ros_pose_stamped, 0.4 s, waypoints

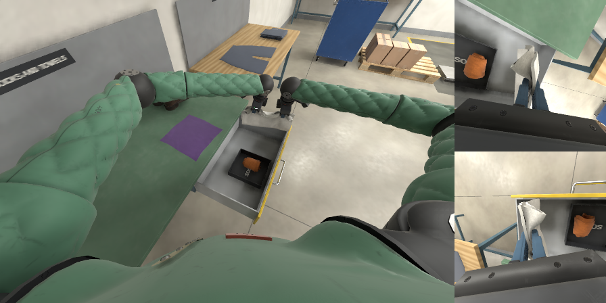R 747 -416 346, 25 -21 -94, -89 34 -31, 9. L 809 -268 346, 35 -3 -94, 85 -41 33, 9. Base. Head -8 54. Camera 138 -17 917, 57 -8 -81, -14 -99 0
right_pose: {position: {x: 0.7466, y: -0.4162, z: 0.3458}, orientation: {x: -0.551, y: 0.818, z: -0.161, w: 0.043}}
right_gripper: {position: 0.0093}
left_pose: {position: {x: 0.8088, y: -0.2681, z: 0.3458}, orientation: {x: 0.827, y: 0.534, z: 0.142, w: 0.107}}
left_gripper: {position: 0.0089}
base: {forward: 0.0000, left: 0.0000, turn_left: 0.000}
head: {pan: -0.140, tilt: 0.942}

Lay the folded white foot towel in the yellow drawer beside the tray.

right_pose: {position: {x: 0.8035, y: -0.4397, z: 0.3020}, orientation: {x: -0.476, y: 0.857, z: -0.193, w: 0.036}}
right_gripper: {position: 0.0054}
left_pose: {position: {x: 0.8950, y: -0.2985, z: 0.3022}, orientation: {x: 0.869, y: 0.450, z: 0.163, w: 0.127}}
left_gripper: {position: 0.0049}
base: {forward: 0.0000, left: -0.0001, turn_left: 0.000}
